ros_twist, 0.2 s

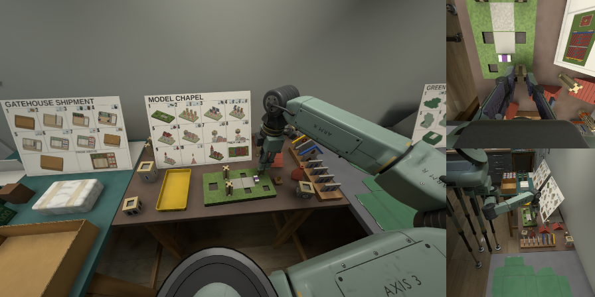R 597 -189 928, 1 1 -100, 100 5 1, 21. Base. Head -5 43. Camera 239 -7 1345, 73 -7 -68, -9 -100 0

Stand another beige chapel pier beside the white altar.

twist: {linear: {x: -0.001, y: -0.004, z: -0.001}, angular: {x: 0.00, y: 0.00, z: 0.00}}
gripper: {position: 0.031}
cmd_vel: {linear: {x: 0.000, y: 0.000}, angular: {z: 0.00}}
head: {pan: 0.00, tilt: 0.00}
